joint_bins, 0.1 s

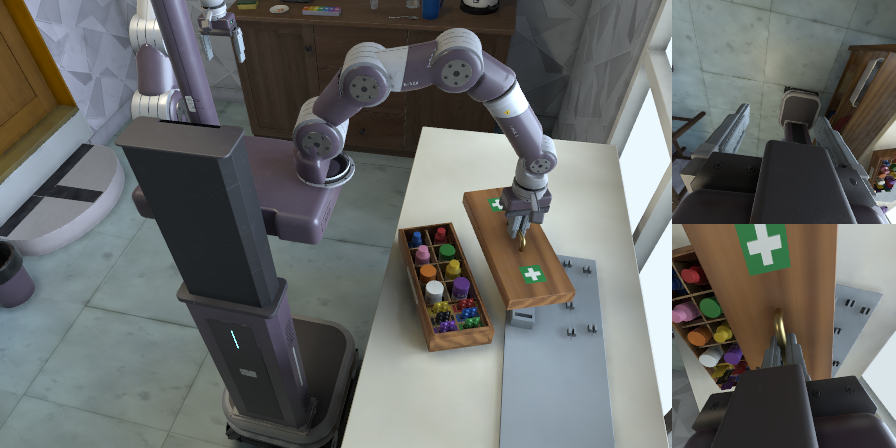R joints 83 38 29 78 1 35 -105, 115 -626 161, 1 1 -100, 37 -93 -1, 11. L joints 7 34 -6 97 0 55 -8, 492 243 338, 0 0 -100, 0 -100 0, 94. Torso joints 810. Base. Camera -760 -489 1045, 66 23 -72, 26 -96 -7

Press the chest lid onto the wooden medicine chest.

130 128 128 127 128 128 126 0 128 128 128 128 128 128 128 255 128 128 128 128
